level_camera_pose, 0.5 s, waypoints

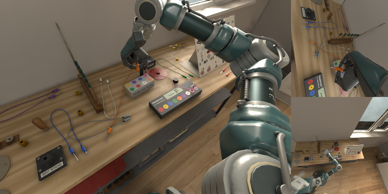R -28 320 424, 30 95 6, -93 28 26, 2, tips 18 34 107, 19 56 108, 7 45 63, -10 43 56, -22 42 50. Base. Camera 594, 0 76 65, 100 0 0
R493580356530595506407528526002t500500500i500500500m500500500r500500500l500500500 B500500500

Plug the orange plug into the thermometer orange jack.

R502568366545588512425530559000t500507497i501493496l501499500
